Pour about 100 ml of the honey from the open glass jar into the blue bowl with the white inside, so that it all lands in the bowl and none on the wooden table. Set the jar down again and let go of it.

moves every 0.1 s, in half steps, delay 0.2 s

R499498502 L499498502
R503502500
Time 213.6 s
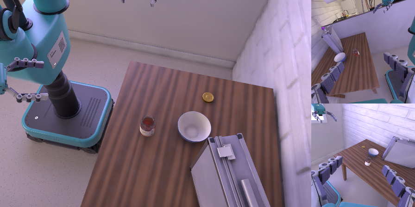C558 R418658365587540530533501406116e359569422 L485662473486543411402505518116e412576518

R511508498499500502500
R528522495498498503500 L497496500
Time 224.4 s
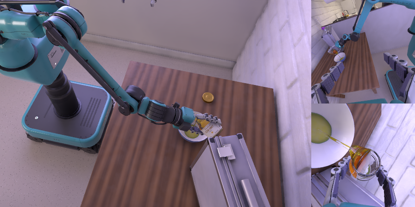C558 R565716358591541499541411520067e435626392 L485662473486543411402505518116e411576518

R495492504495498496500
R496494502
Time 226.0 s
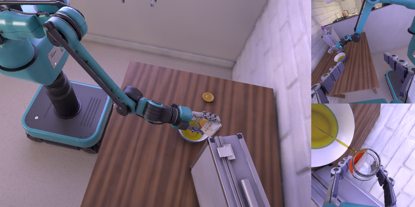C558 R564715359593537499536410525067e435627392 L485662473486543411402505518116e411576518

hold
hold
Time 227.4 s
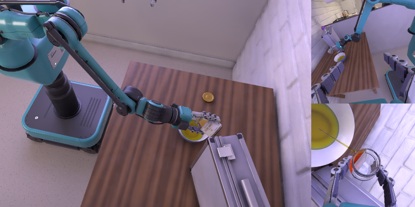C558 R564715359593537499536410525067e435627392 L485662473486543411402505518116e411576518

hold
hold
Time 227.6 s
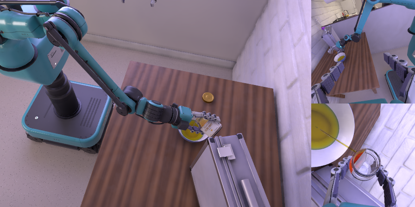C558 R564715359593537499536410525067e435627392 L485662473486543411402505518116e411576518

hold
hold
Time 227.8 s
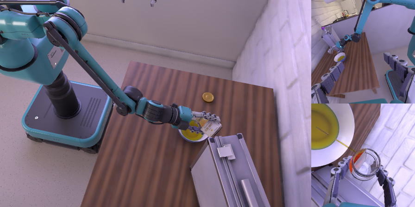C558 R564715359593537499536410525067e435627392 L485662473486543411402505518116e411576518

R501498498505502504500
R502502494510504510500
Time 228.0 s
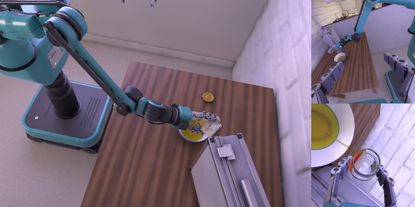C558 R564715359593537499536410525067e435627392 L485662473486543411402505518116e411576518

R501504491519508518500
R500504490524510525500
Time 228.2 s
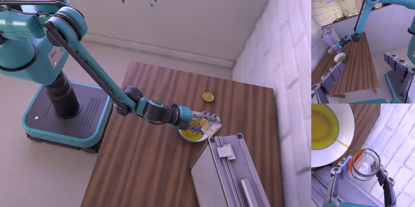C558 R565715359593538499537410524067e435627392 L485662473486543411402505518116e411576518

R495500489527514527500
R493496490529518528500
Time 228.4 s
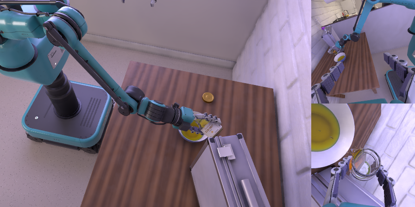C558 R565716358591541499540411520067e435627392 L485662473486543411402505518116e411576518

R489492492527520527500
R487490493528522525500
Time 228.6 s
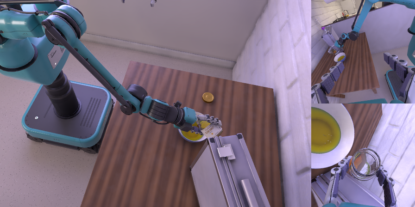C558 R565717357586550499550414509067e435626392 L485662473486543411402505518116e411576518

R486488495530522524500
R486490495529524521500
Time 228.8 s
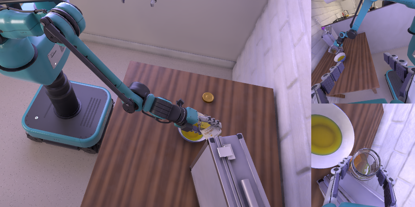C558 R564717356582557499557418498067e434624392 L485662473486543411402505518116e411576518

R484490496530524519500
R484492496529526518500
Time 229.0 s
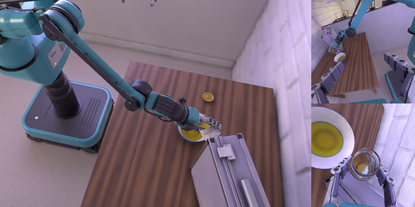C558 R563716356577563499563423487067e433622392 L485662473486543411402505518116e411576518

R482492497528528515500
R482492497528528515500
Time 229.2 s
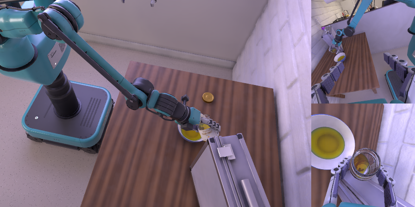C558 R562716355574568499566428476067e433621393 L485662473486543411402505518116e411576518

R481492499528530513500
R483494500526528512500
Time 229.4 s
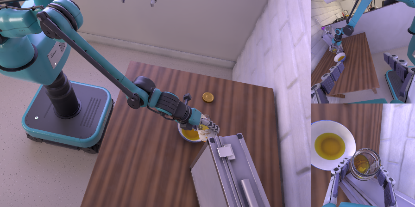C558 R561716355570571499567434465067e433621393 L485662473486543411402505518116e411576518

R484494501520524507500
R489494502514516505500
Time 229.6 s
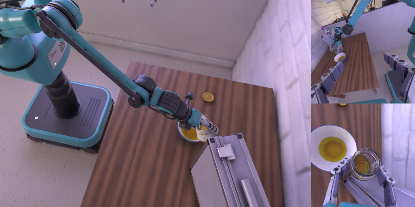C558 R559716355567574499566440454067e432620393 L485662473486543411402505518116e411576518

R492494501508510503500
hold
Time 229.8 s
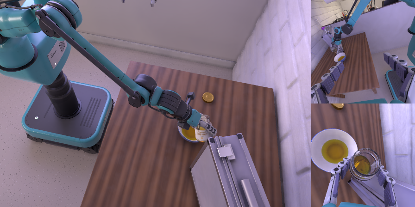C558 R558716355565576499563445446067e432619393 L485662473486543411402505518116e411576518

hold
hold
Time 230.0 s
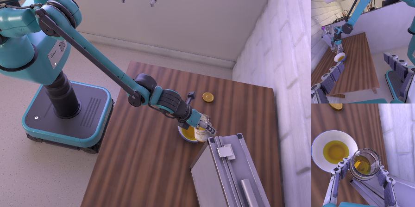C558 R558716355564576499562447443067e432619393 L485662473486543411402505518116e411576518

hold
hold
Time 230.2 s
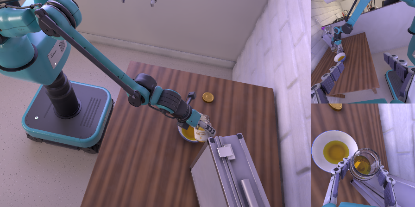C558 R558716355564577499562447443067e432619393 L485662473486543411402505518116e411576518

hold
hold
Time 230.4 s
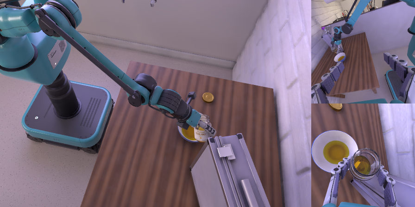C558 R558716355564577499562447443067e432619393 L485662473486543411402505518116e411576518

hold
R489494505503502500500
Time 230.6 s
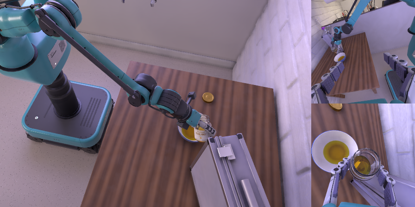C558 R558716355564577499562447443067e432619393 L485662473486543411402505518116e411576518

R478492506506504502500
R459490512515508503500
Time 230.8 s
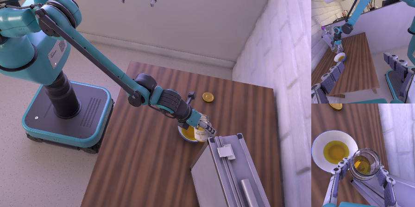C558 R558716355564577499562447443067e432619393 L485662473486543411402505518116e411576518

R441490517521512505500
R427492519527518507500
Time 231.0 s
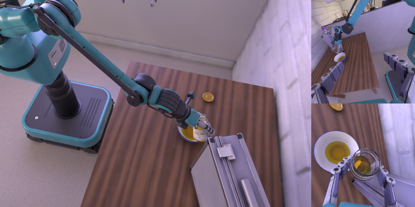C558 R556715355564577500562448441067e432618393 L485662473486543411402505518116e411576518

R420496521531520508500
R419498523534522507500
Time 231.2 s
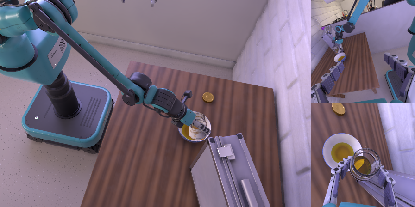C558 R551715357563578502560453435067e430615393 L485662473486543411402505518116e411576518

R419502523535524506500
R419504523536524504500
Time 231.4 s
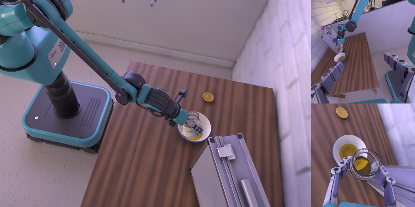C558 R544715358562579506557461427067e427611393 L485661473486543411402505518116e411576518

R416508524536522504500
R414512527538520502500
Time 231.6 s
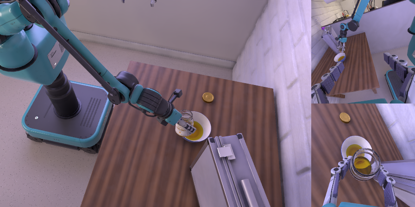C558 R538716360561579509552470420067e425608393 L485662473486543411402505518116e411576518

R409520528538516502500
R403532529536510501500
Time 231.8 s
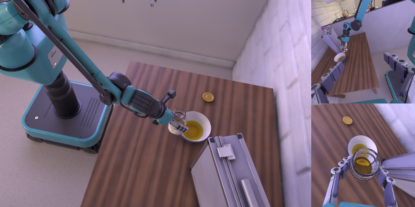C558 R531717362561578514546479414067e422605392 L485662473486543411402505518116e411576518

R399544528532502501500
R401558527522492501500
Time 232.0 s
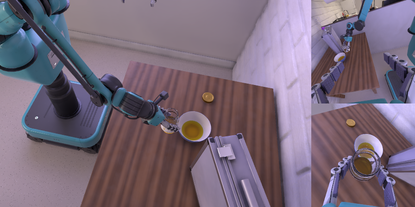C558 R524719365562576519542489410067e420604391 L485662473486543411402505518116e411576518

R411570524512486501500
R433576521
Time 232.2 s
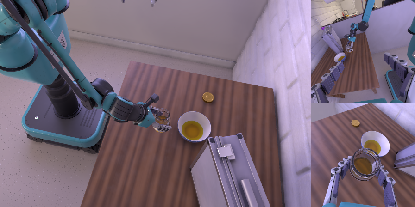C558 R515723367562574525541497409067e419604388 L485661473486543411402505518116e411576518

R453574513502492501500
R474558508
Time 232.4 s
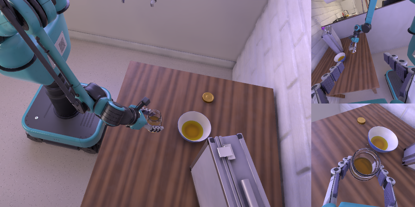C558 R508729369561573530545499411067e419607385 L485661473486543411402505518116e411576518

R488542503
R494526501
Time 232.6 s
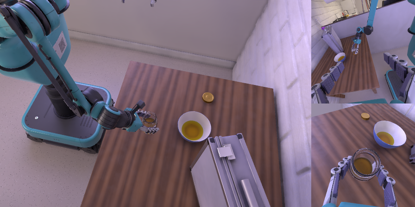C558 R504736370560573532546500411067e421611382 L485662473486543411402505518116e411576518

R497516500
R497510500
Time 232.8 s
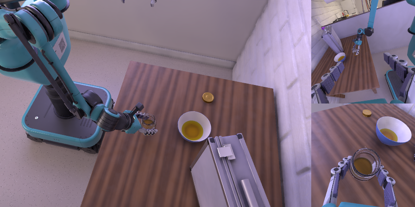C558 R504739370560573532547500412067e422614381 L485662472486543411402505518116e411576518

R499506502
R499502502
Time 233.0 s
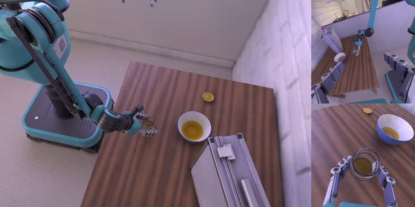C558 R503741370560573532547500412067e423616380 L485662472486543411402505518116e411576518

hold
hold
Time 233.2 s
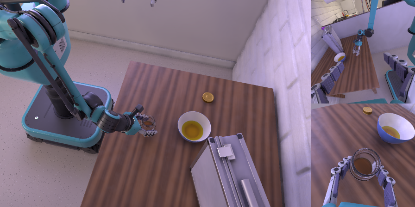C558 R503742370560573532547500412067e423617380 L485661472486543411402505518116e411576518

hold
hold
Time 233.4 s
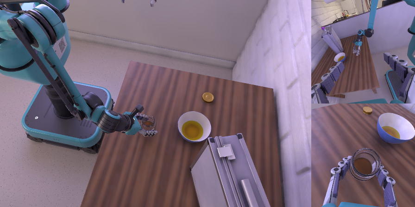C558 R504742370560574532547500412067e423617380 L485661473486543411402505518116e411576518

hold
hold
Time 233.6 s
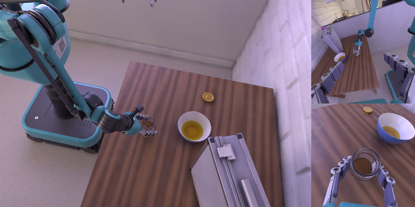C558 R504742370560574532547500412067e423617380 L485662473486543411402505518116e411576518

R499496502
hold
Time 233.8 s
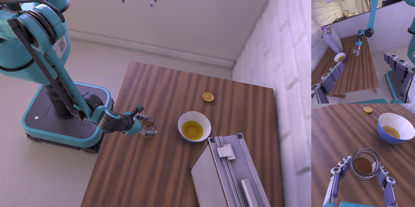C558 R504742370560574532547500412067e423617380 L485662473486543411402505518116e411576518

hold
hold
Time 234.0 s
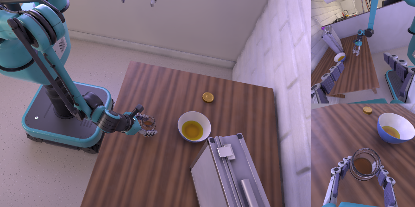C558 R504742370560574532547500412067e423617380 L485662473486543411402505518116e411576518

hold
hold
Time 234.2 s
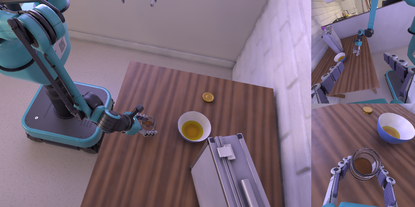C558 R504742370560574532547500412067e423617380 L485662472486543411402505518116e411576518

hold
hold
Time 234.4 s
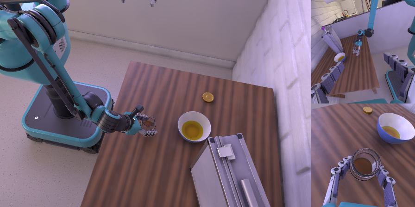C558 R504742370560574532547500412067e423617380 L485662472486543411402505518116e411576518

R499496502500500500540
R499496502500500500540
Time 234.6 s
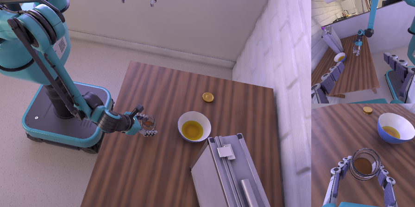C558 R504742370560574532547500412067e423617380 L485662472486543411402505518116e411576518

R497496500500500500540
R497496500500500500529
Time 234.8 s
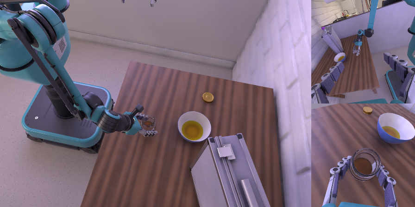C558 R504742370560574532547500412069e423617380 L485662472486543411402505518116e411576518

hold
hold
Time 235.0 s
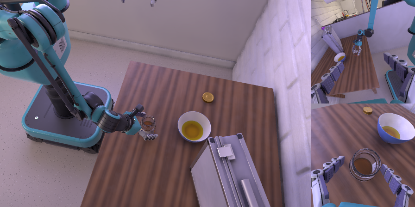C558 R503742370560574532547500412107e423617380 L485662473486543411402505518116e411576518

hold
hold
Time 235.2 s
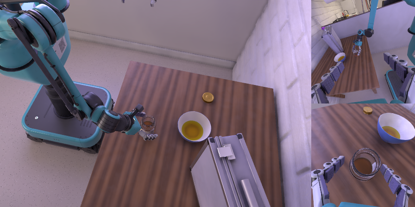C558 R503742370560574532547500412107e423617380 L485662473486543411402505518116e411576518

hold
hold
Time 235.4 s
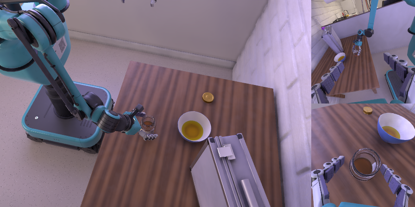C558 R503742370560574532547500412111e423617380 L485662473486543411402505518116e411576518

hold
R494492498
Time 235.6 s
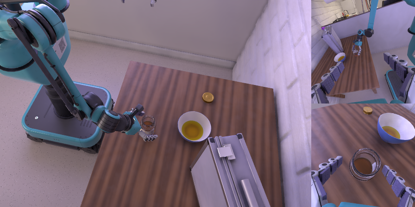C558 R503742370560574532547500412116e423617380 L485662473486543411402505518116e411576518

R489486495
R477468488
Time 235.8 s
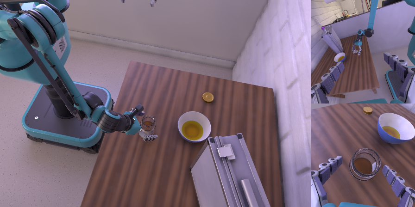C558 R503742370560574532547500412116e423617380 L485662473486543411402505518116e411576518

R464452481
R450432477
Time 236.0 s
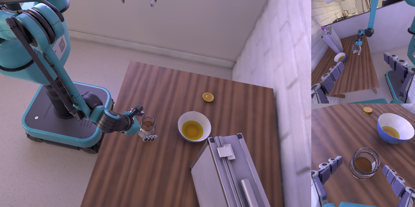C558 R503741370560574532547500412116e423616380 L485662473486543411402505518116e411576518

R443418473
R441408472
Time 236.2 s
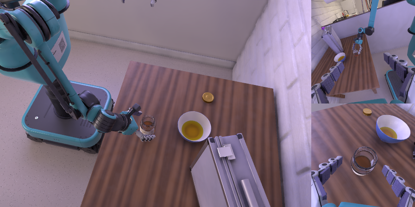C558 R500737368560574532547500412116e420613379 L485662472486543411402505518116e411576518

R444404472
R449408475
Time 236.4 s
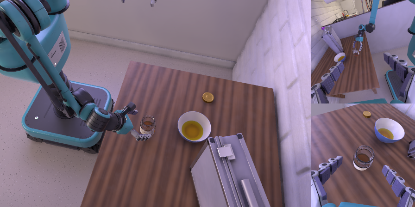C558 R496732366560574532547500412116e416608379 L485662472486543411402505518116e411576518

R455416477
R465434484
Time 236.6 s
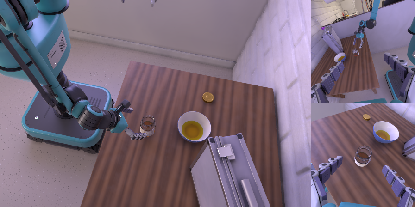C558 R490722363559574532547500412116e410601381 L485661473486543411402505518116e411576518

R475452490
R487472493
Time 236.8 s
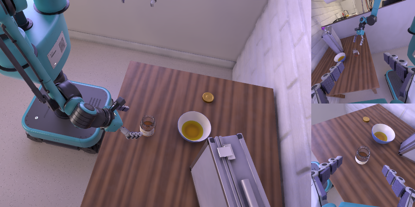C558 R486715361559574532547500412116e405595382 L485661473486543411402505518116e411576518

hold
hold
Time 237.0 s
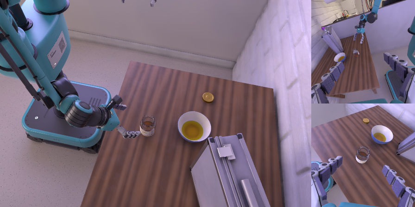C558 R484712360559574532547500412116e402592384 L485661473486543411402505518116e411576518

R499496502
hold
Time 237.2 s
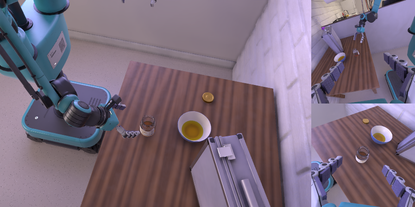C558 R484711360560574532547500412116e401591384 L485662473486543411402505518116e411576518

hold
hold
